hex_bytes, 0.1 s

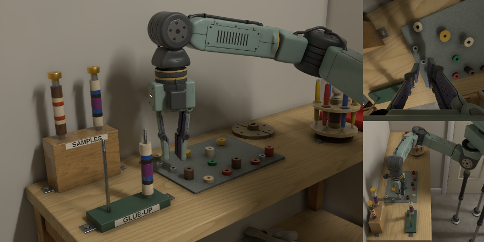R -24 317 799, 0 100 0, 95 0 31, 19. Camera 374, -1 30 95, 100 2 0

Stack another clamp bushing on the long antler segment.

802801818800800800D86
